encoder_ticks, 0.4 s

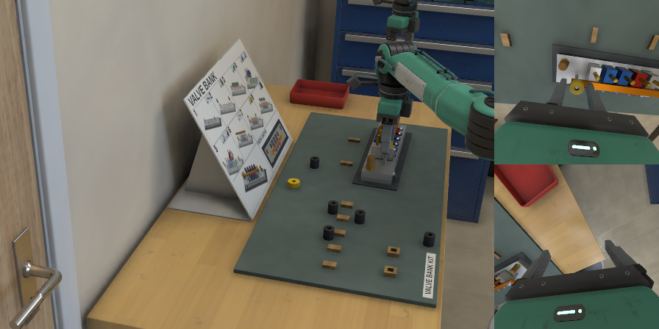R joints 91 15 -84 68 -92 96 -127, 704 -51 151, 0 0 -100, 0 -100 0, 110. L joints 84 71 -84 111 88 -91 -124, 520 400 96, 0 0 -100, 27 -96 0, 40. Torso joints 572. Base. Camera -92 1880 837, 50 -74 -46, -82 -57 2
3085,2217,1093,2819,1007,3144,602,110,3007,2853,1094,3311,3051,1010,634,40,572,0,0,2048

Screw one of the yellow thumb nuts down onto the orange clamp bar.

3088,2217,1097,2818,1008,3149,602,110,3029,2853,1075,3309,3062,1009,1220,40,567,0,0,2048
